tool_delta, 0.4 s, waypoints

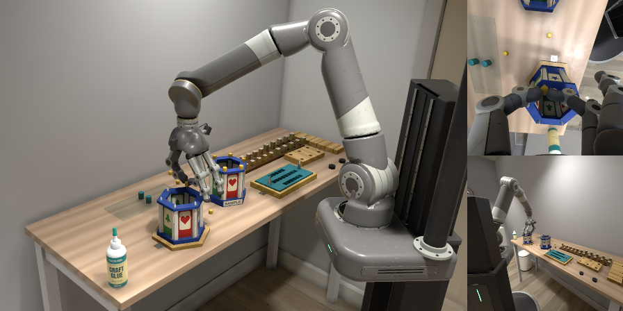R -105 642 1250, 1 100 -1, 79 -1 -61, 5, tips 0 -16 159, 30 97 175, 0 12 160, -30 97 175. Base. Camera 788, 2 40 91, 100 -4 0

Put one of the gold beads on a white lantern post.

R500499511501500500495t500518487i500499501m500474482r500497501 B500500500
